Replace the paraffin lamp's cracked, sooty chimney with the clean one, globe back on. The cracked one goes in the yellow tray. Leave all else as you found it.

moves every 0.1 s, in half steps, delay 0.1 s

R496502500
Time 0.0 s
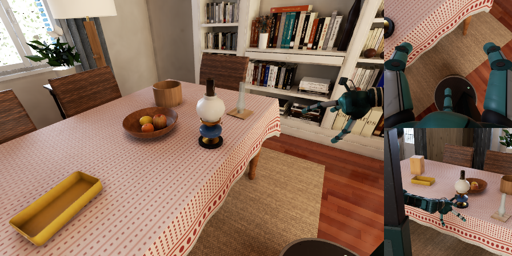C531 R623592404473580554589542483148t500416653i573542653m427542653e617546315

R490500506500498500500
R481494511503496499500
R463480522506492501500
R442468532510486503500
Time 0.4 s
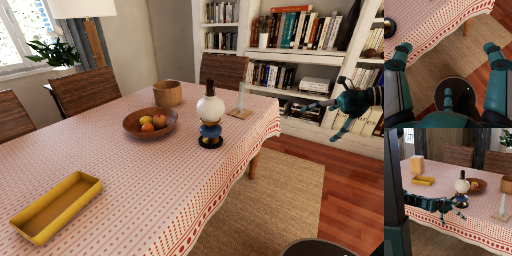C531 R620590406471578555589543487148t500416653i573542653m427542653e618546315

R426458537513482502500
R413452538514482503500
R406448532514480503500
R403446526514480503500
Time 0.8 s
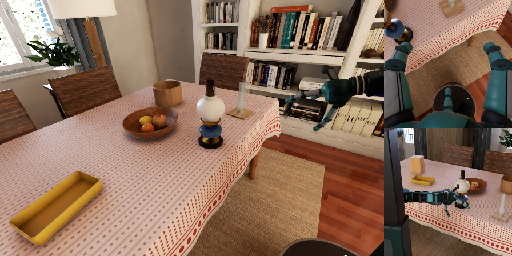C531 R603580414463573558590544503148t500416653i573542653m427542653e620546318

R403444517514482503500
R402446510513482504500
R403446502513482504500
R404444496512484503500
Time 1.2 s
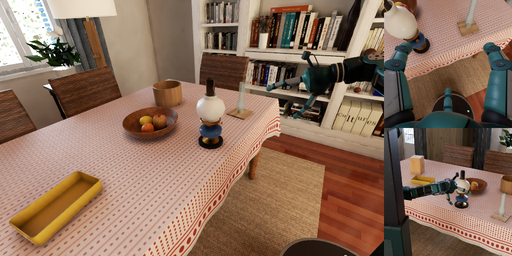C531 R583567416454566559588544519148t500416653i573542653m427542653e622546321

R404444487512486503500
R405444480512484503500
R406444474511484505500
R408444469511486505500
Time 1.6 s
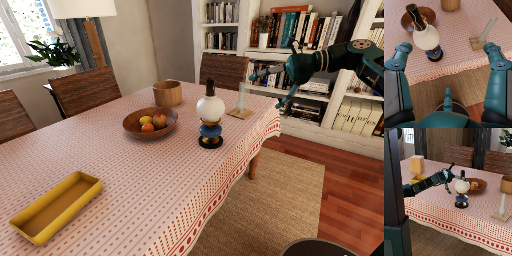C531 R563554412446560559584544531148t500416653i573542653m427542653e621546323

R413444464512486503500
R416446459510486503500
R424450461509488504500
R436458467507490504500
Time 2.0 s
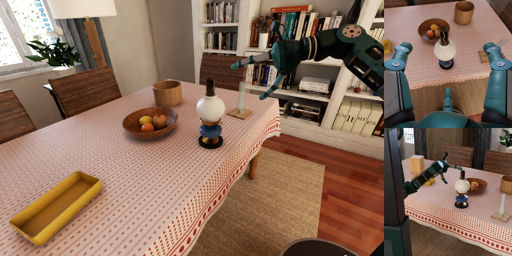C531 R546542403440554559580543542148t500416653i573542653m427542653e620546326

R454472475505492503500
R469482485504494502500
R482492491
R488498497
